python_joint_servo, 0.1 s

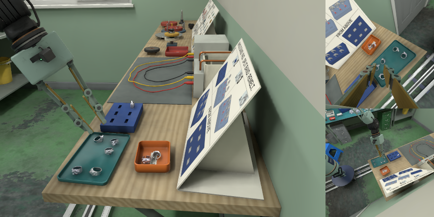R joints 12 44 103 -52 37 -2, 794 -332 945, 2 -49 -87, -55 72 -42, 31. Torso joints 144. Base. Camera 172 -602 1295, 89 11 -44, 11 -99 -2
arm.servo_j([0.216, 0.764, 1.803, -0.914, 0.645, -0.033])
arm.gripper.move(0.031)
torso.move(0.144)
base.move(0.000, 0.000, 0.000)

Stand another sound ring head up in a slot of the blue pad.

arm.servo_j([0.270, 0.728, 1.838, -0.713, 0.585, -0.128])
